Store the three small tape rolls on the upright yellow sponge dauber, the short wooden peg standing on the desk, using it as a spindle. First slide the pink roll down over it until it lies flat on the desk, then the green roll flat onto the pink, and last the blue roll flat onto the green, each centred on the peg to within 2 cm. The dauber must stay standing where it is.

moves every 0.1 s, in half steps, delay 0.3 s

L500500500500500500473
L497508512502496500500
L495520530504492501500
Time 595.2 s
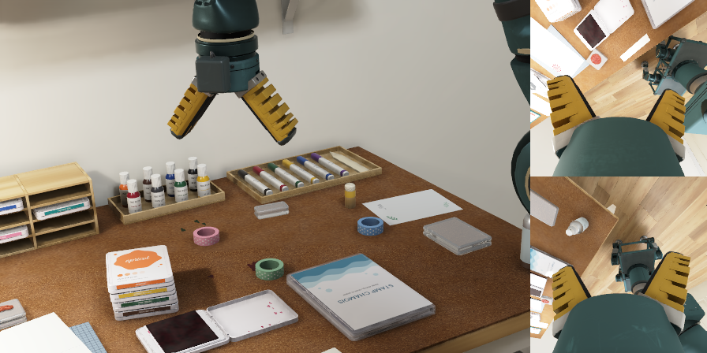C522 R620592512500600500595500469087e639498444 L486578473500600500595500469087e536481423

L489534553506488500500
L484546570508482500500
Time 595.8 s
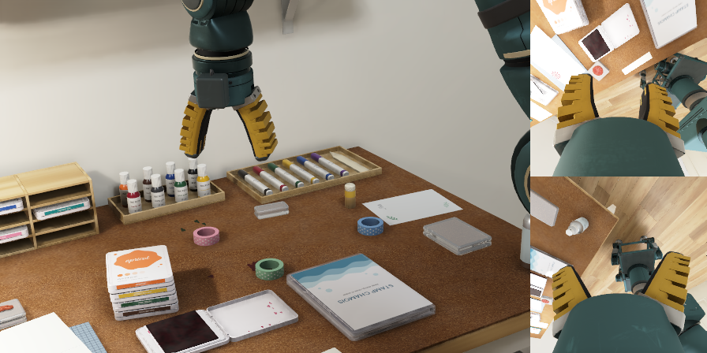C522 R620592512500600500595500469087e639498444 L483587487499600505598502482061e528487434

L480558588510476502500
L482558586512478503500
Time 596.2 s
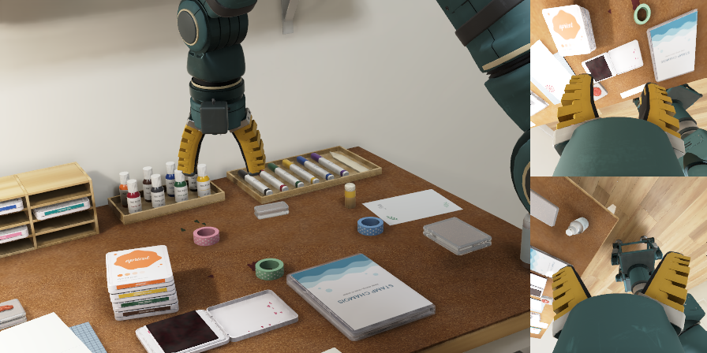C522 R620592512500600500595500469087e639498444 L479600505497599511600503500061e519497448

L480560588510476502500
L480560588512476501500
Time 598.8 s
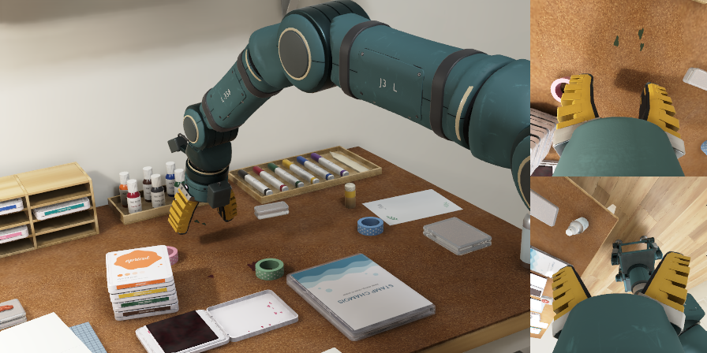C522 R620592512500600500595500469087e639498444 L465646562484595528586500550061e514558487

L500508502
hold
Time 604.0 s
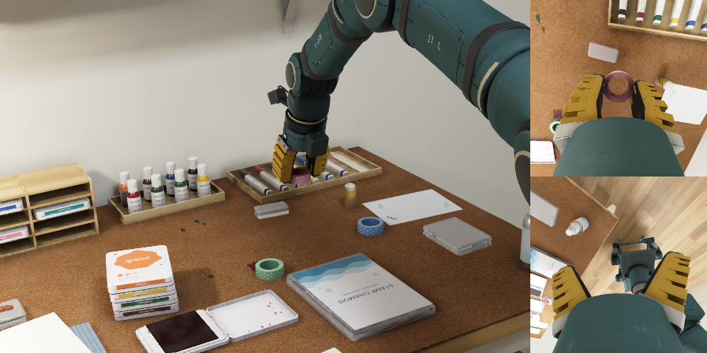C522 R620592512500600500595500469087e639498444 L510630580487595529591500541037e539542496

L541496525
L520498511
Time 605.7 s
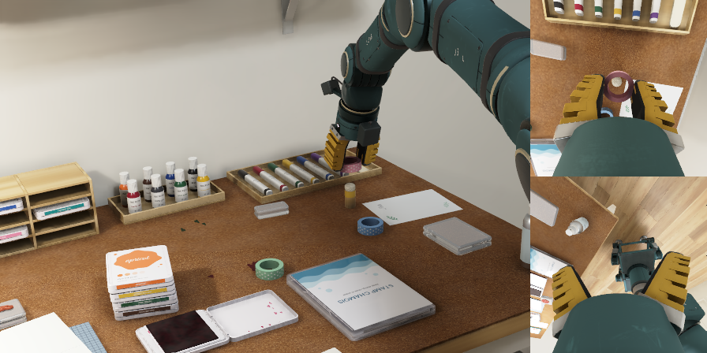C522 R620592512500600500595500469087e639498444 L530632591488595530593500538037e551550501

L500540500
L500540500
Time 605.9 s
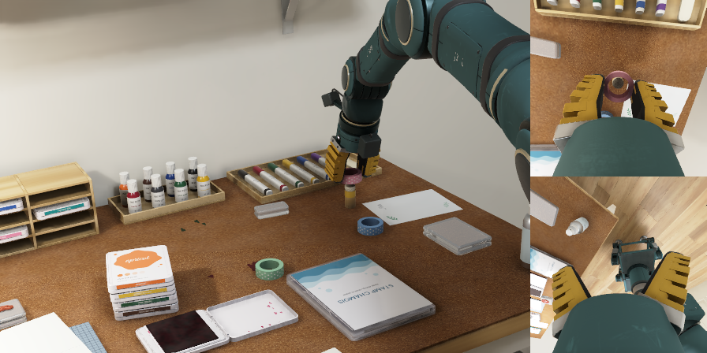C522 R620592512500600500595500469087e639498444 L530638590488595530593500538037e551553502

L500534500
L500524500502500500528
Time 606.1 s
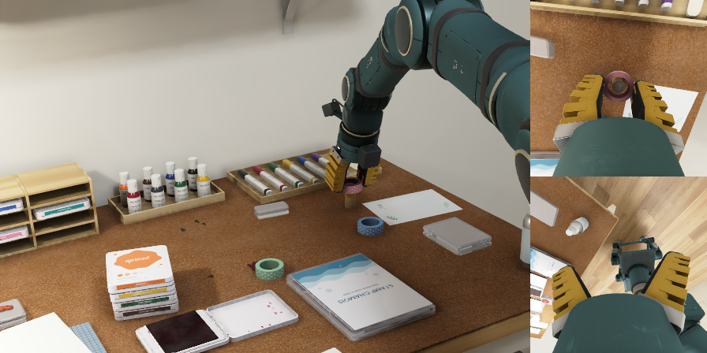C522 R620592512500600500595500469087e639498444 L530642590488595530593500538037e551556502

L502512500
L500504500
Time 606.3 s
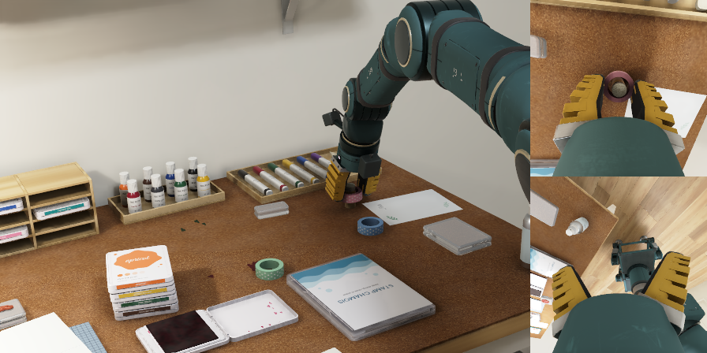C522 R620592512500600500595500469087e639498444 L530646590488595530593500538037e551560503

hold
hold
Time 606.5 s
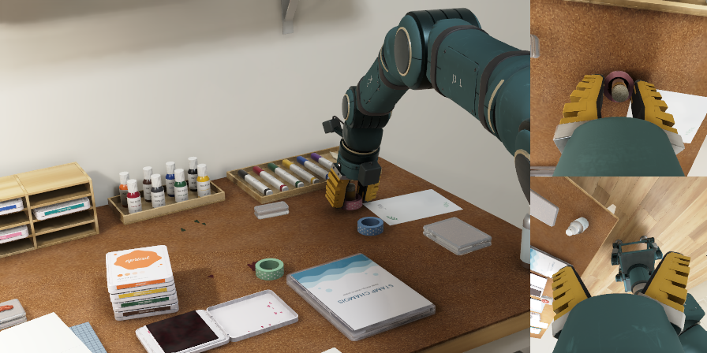C522 R620592512500600500595500469087e639498444 L530650590488594530593500538037e551562503

hold
hold
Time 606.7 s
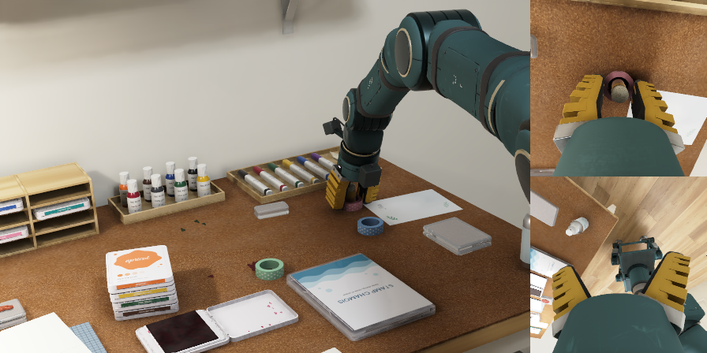C522 R620592512500600500595500469087e639498444 L531650590487594530593500538037e551562503

hold
L500478500
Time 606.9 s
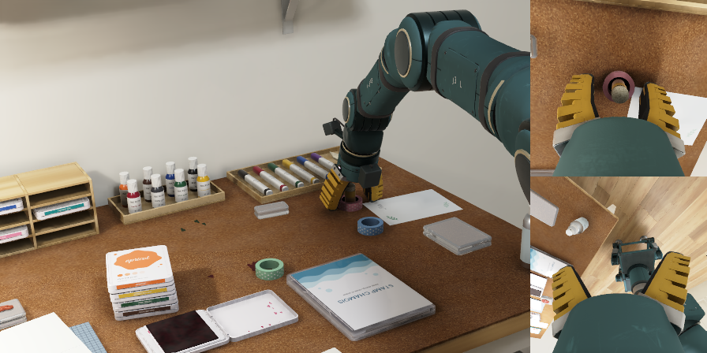C522 R620592512500600500595500469087e639498444 L530650590488594530593500538062e551562503

L500452498
L497422495
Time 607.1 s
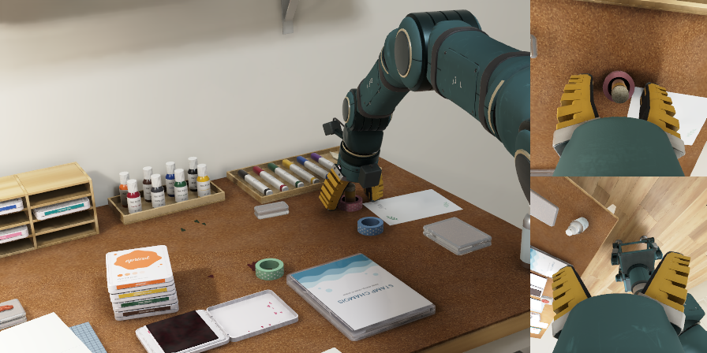C522 R620592512500600500595500469087e639498444 L530650590488594530593500538062e551562503

L490412483
L474424458498498500500
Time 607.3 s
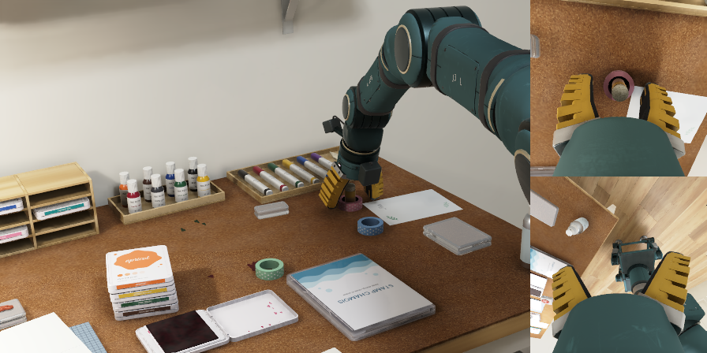C522 R620592513500600500595500469087e639498444 L530647590488594530593500538062e551561503

L460452432498494500500
L448478414500492500500
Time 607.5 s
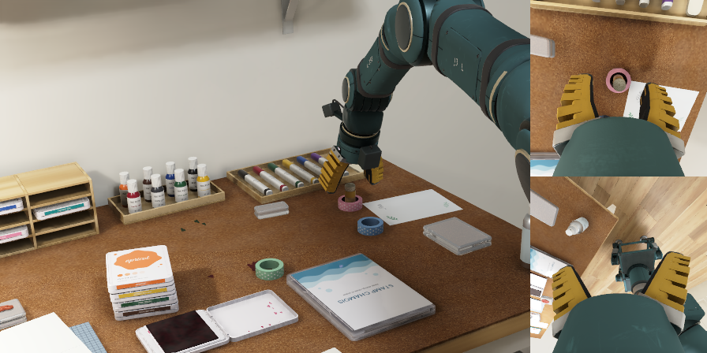C522 R620592512500600500595500469087e639498444 L529636589487594531593500538062e550549501

L445492408500494500500
L443500407498494500500
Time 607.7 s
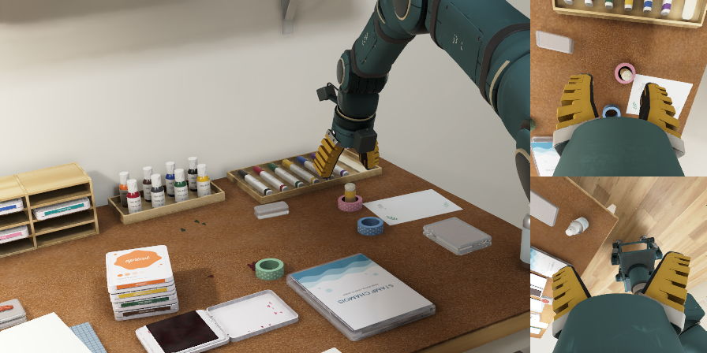C522 R620592512500600500595500469087e639498444 L526630582487595530592500540062e548539498

L443500407498492500500
L441502407500492500500
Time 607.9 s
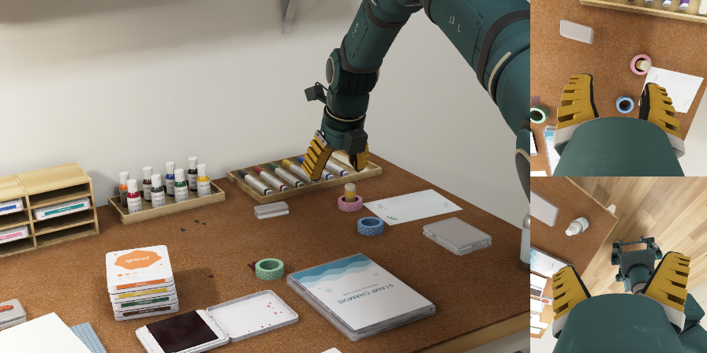C522 R621592512500600500595500469087e639498444 L521629575486594530591500541062e547534496

L445504408500492500500
L445510410498494500500
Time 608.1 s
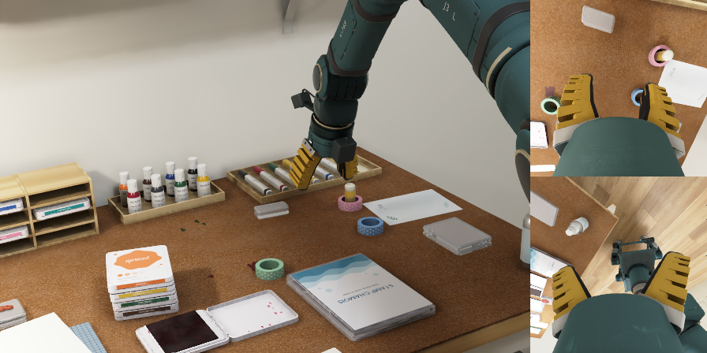C522 R620592512500600500595500469087e639498444 L515629565486595529590500544062e543528492

L447520410498494500500
L448530414
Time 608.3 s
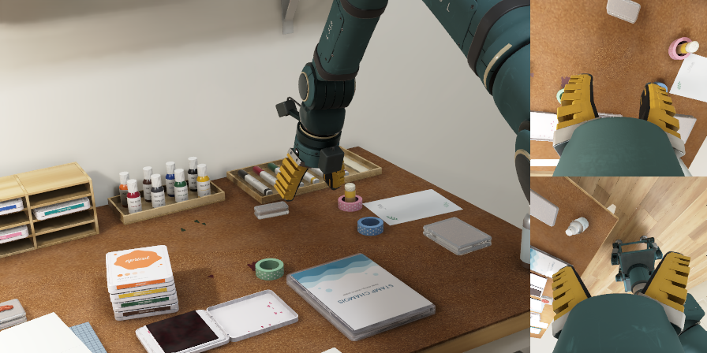C522 R620592512500600500595500469087e639498444 L508630552485594529588500547062e537521486

L453534424500498500500
L467528444500498500500
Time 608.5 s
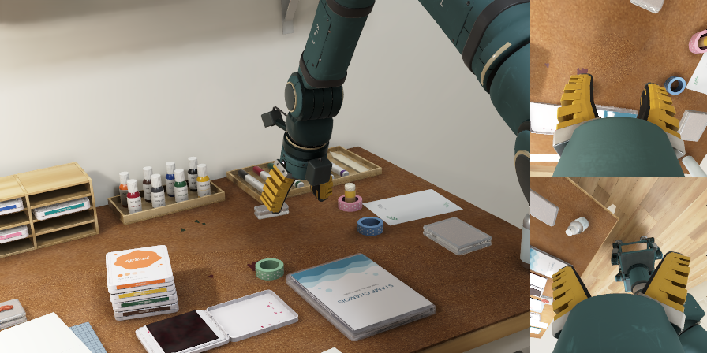C522 R620592512500600500595500469087e639498444 L502631543484595528587500549062e532518482

L478522464
L490512483
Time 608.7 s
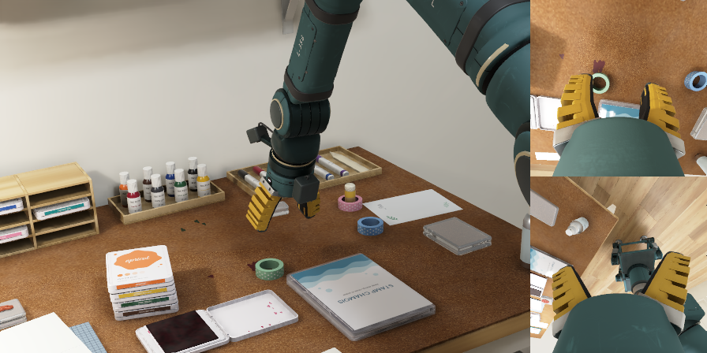C522 R620592512500600500595500469087e639498444 L498634537484595528587500549062e530518481

L496504493
hold
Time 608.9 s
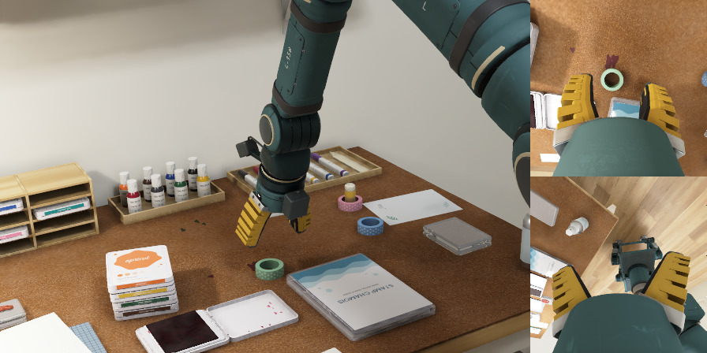C522 R620592512500600500595500469087e639498444 L495637531484595528587500550062e526519479

hold
hold
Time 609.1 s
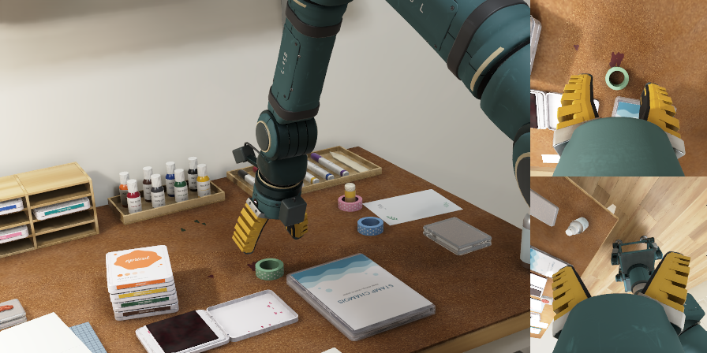C522 R620592512500600500595500469087e639498444 L494638530484595528587500550062e524519478

hold
L498518501
L497536503
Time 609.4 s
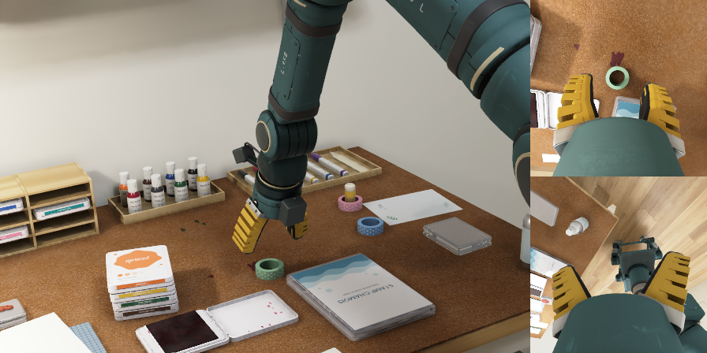C522 R620592512500600500595500469087e639498444 L494638530484595528587500550062e524519478

L497546505
L498544508
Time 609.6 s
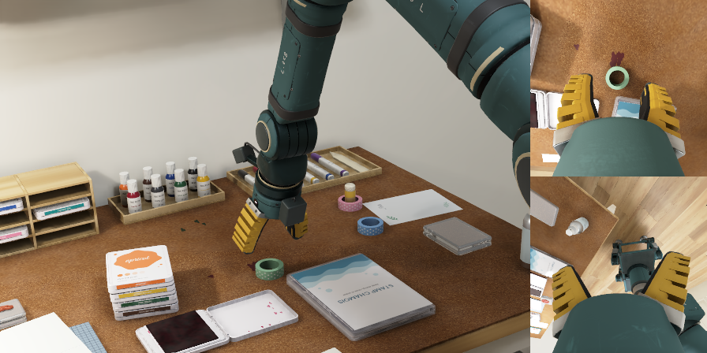C522 R620592512500600500595500469087e639498444 L494638530484595528587500550062e524519478

L497536505
L499528504500500500467
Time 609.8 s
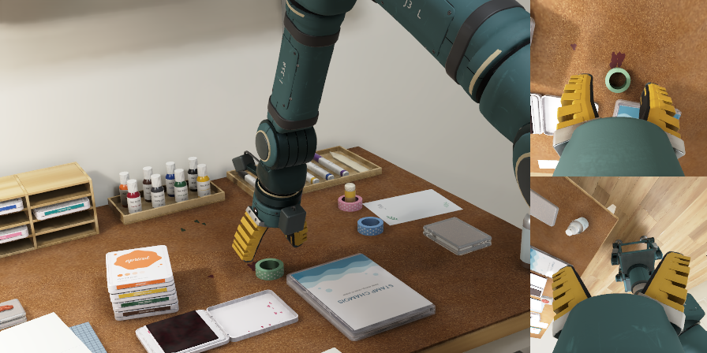C522 R620592512500600500595500469087e639498444 L494642530484595528587500550062e523522479

L500516502
L500508500
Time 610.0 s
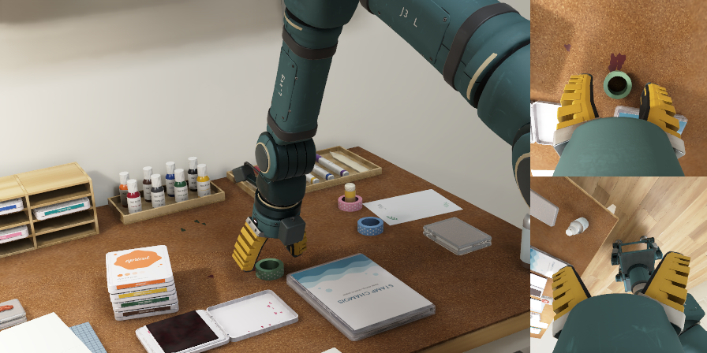C522 R620592512500600500595500469087e639498444 L494647531484595528587500550062e522526481

L498502500
hold
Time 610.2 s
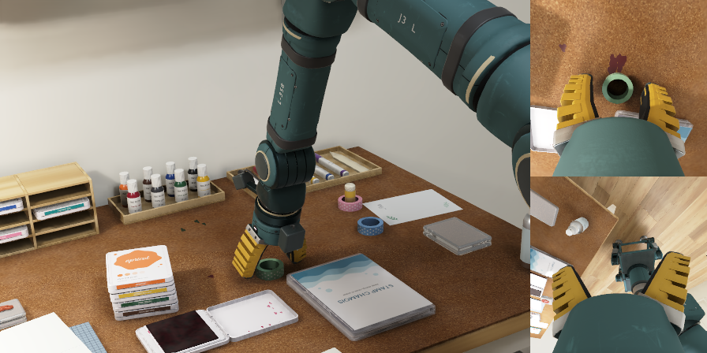C522 R620592512500600500595500469087e639498444 L493650531484595528587500550062e522529482

hold
hold
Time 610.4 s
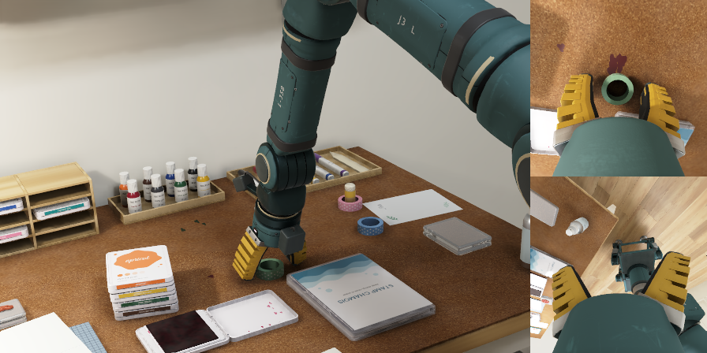C522 R620592512500600500595500469087e639498444 L493650531484595528587500550047e521530483

hold
hold
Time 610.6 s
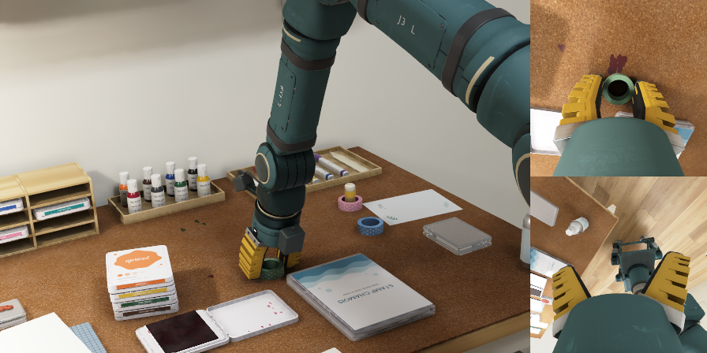C522 R621592512500600500595500469087e639498444 L493650531484595528587500550040e521529483

hold
L500478500500498500490
L503450505
L513426522500500500500
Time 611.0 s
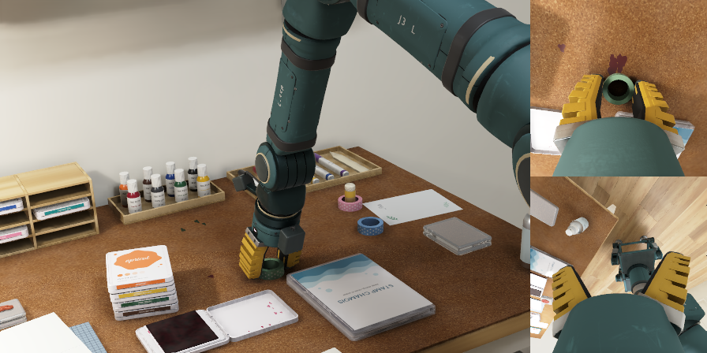C522 R621592512500600500595500469087e639498444 L493650531484595528587500550040e521529483

L526420544500502500500
L542444571500504500500
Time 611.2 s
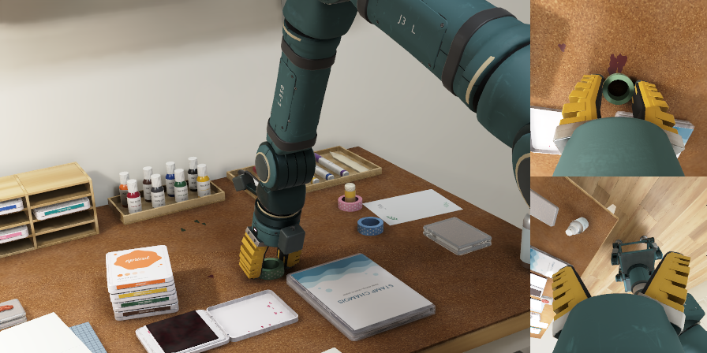C522 R620592513500600500595500469087e639498444 L493647531484595528586500551040e523526481

L553470590500508500500
L560488598500508500500
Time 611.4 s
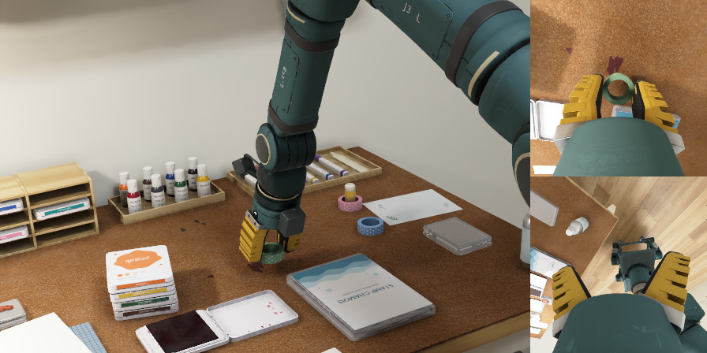C522 R620592512500600500595500469087e639498444 L494641533484595528586500550039e524523481

L561490600500508500500
L560490598500506500500
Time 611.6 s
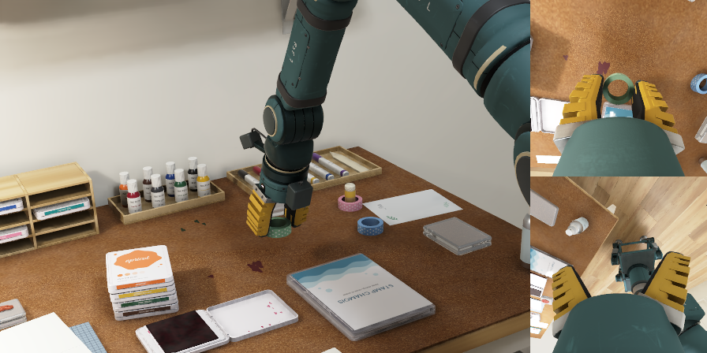C522 R621592512500600500595500469087e639498444 L498634540484595529587500549039e529520482

L560490598500506500500
L561492600500506500500
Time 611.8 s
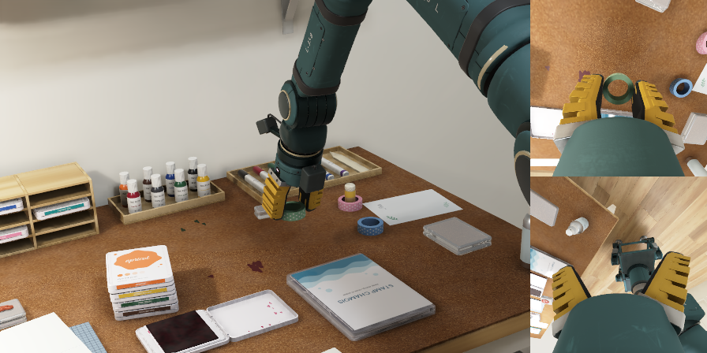C522 R620592512500600500595500469087e639498444 L505633550485595529589500547039e534522486

L560492598502508500500
L557492593502506500500
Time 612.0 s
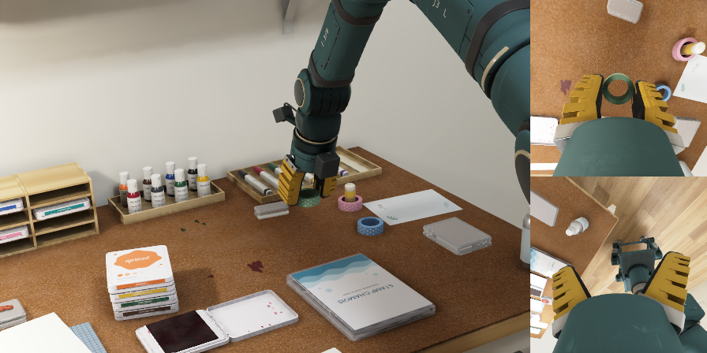C522 R620592512500600500595500469087e639498444 L511631560486595529590500544039e539526490

L554490588502506500500
L540494568
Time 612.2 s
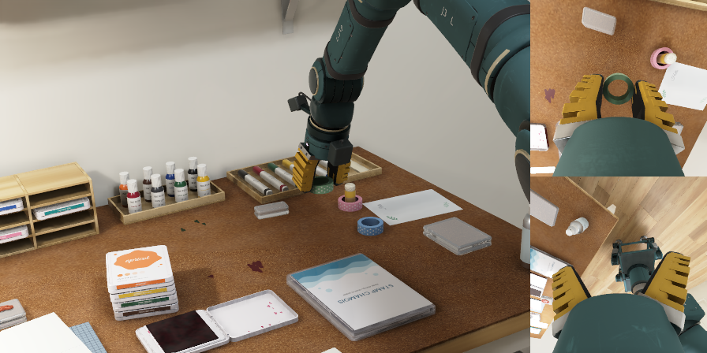C522 R620592512500600500595500469087e639498444 L519630574487595529591500542039e545535496

L524496543500504500500
L511496521
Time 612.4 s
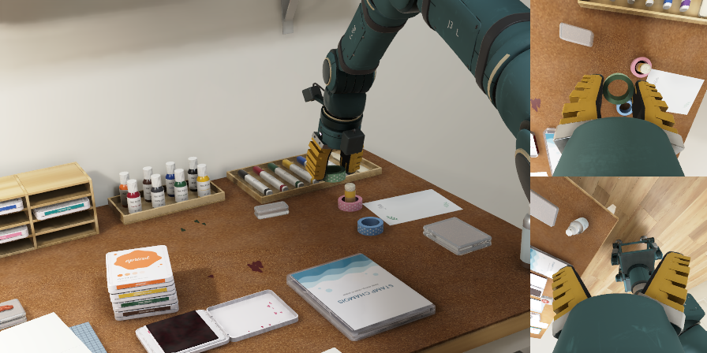C522 R620592512500600500595500469087e639498444 L525629583487595529592500540039e549542499

L506498510
hold
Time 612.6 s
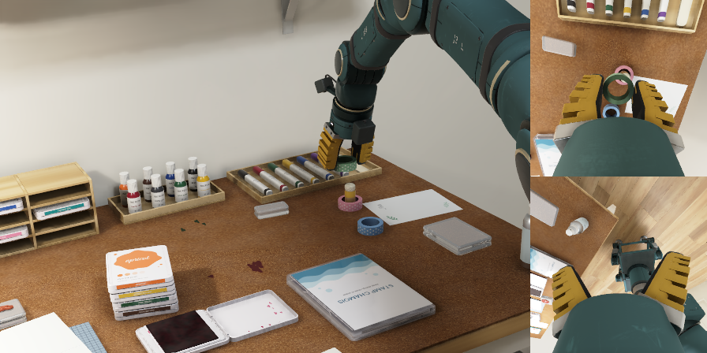C522 R621592513500600500595500469087e639498444 L528629589487595530592500539039e550545500

L500500502
hold
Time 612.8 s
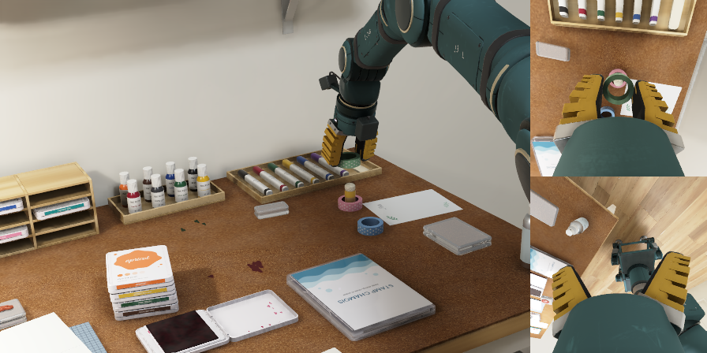C522 R620592512500600500595500469087e639498444 L530629591488595529593500538039e551548501

L500500500
hold
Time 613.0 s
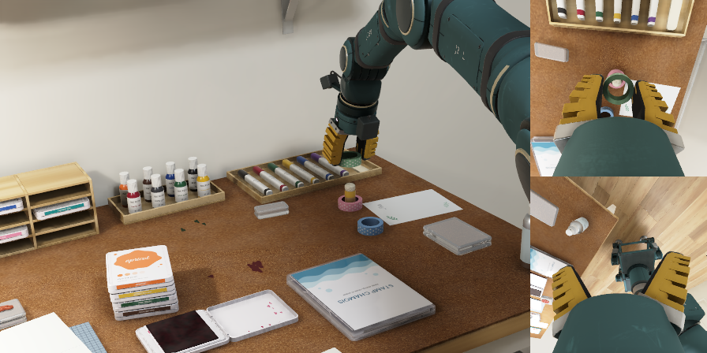C522 R621592512500600500595500469087e639498444 L530629592488595530593500538039e551549501

hold
hold
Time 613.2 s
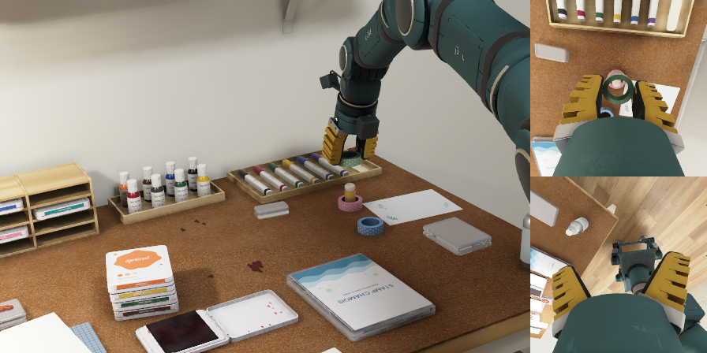C522 R620592512500600500595500469087e639498444 L530629592488595530593500538039e551549501

L501518496
L503538495
L503552495
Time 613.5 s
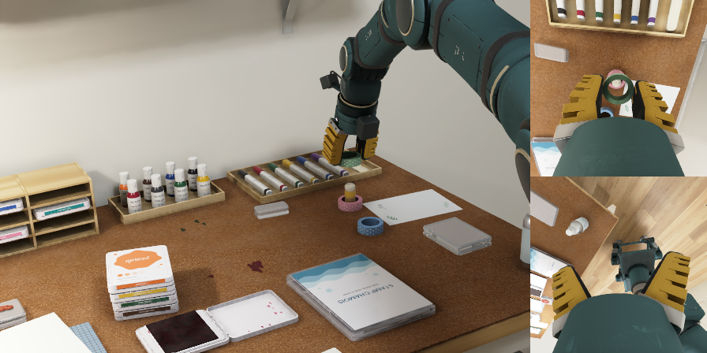C522 R620592512500600500595500469087e639498444 L530629592488595530593500538039e551549501

L500552498
L500550498
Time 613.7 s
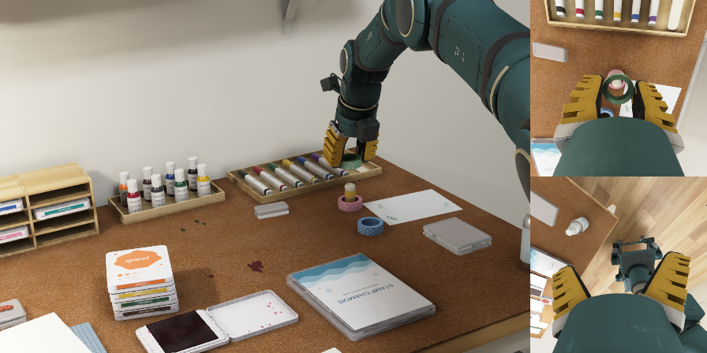C522 R620592512500600500595500469087e639498444 L530631591488595530593500538039e551549501

L502542500
L502536500
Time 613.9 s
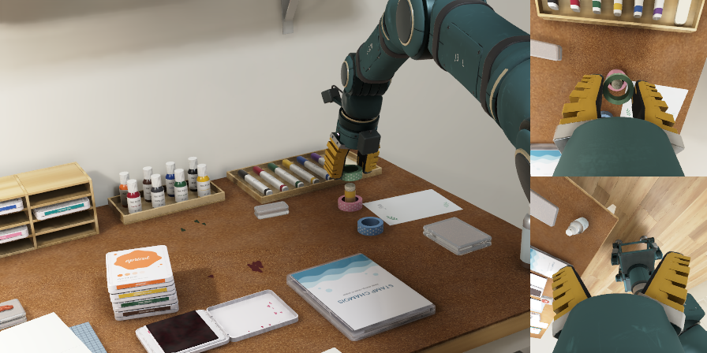C522 R620592512500600500595500469087e639498444 L530638591488595529593500538039e551554502

L500526500502500500525
L498514500
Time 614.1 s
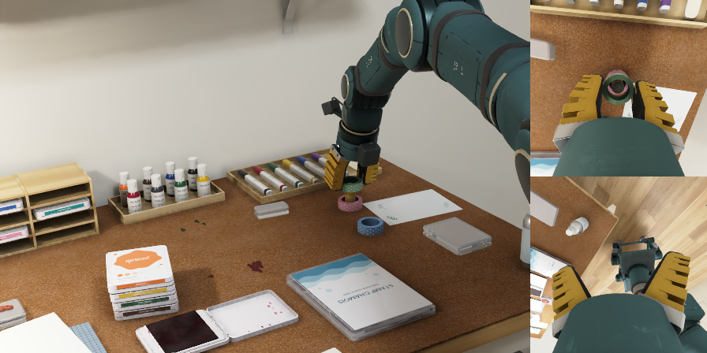C522 R620592512500600500595500469087e639498444 L530643591488595530593500538039e551558503

hold
hold
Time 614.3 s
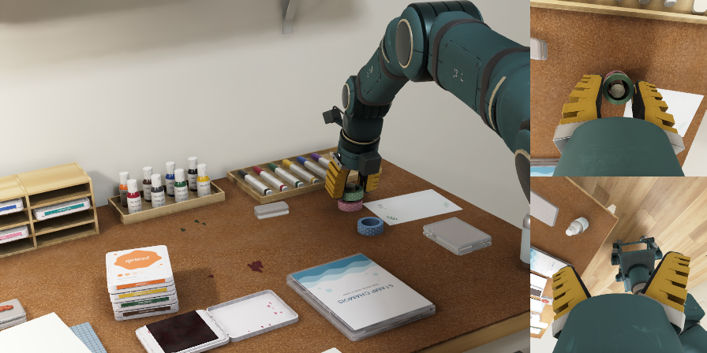C522 R620592513500600500595500469087e639498444 L531646591488595530593500538039e551560503

hold
hold
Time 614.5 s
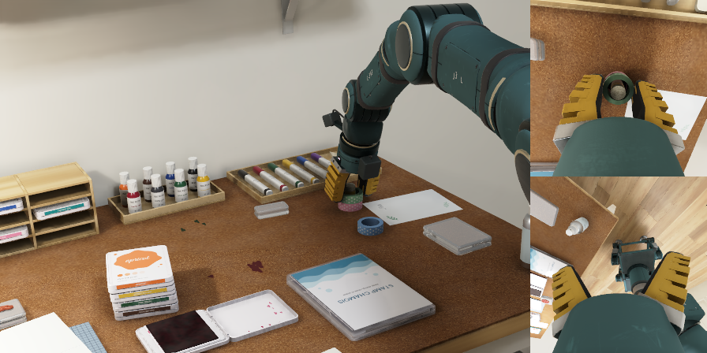C522 R620592512500600500595500469087e639498444 L530646591488594530593500538039e551560503

hold
hold
